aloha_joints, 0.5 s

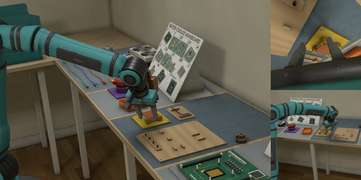R joints -23 5 104 23 68 -89, 628 333 53, -7 37 -93, -97 -24 -2, 52. Camera 1596 -920 763, -59 73 -35, 79 60 -8
[-0.408, 0.091, 1.812, 0.405, 1.182, -1.552, 0.48]

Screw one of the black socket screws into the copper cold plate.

[-0.403, 0.150, 1.727, 0.052, 1.325, -2.571, 0.12]
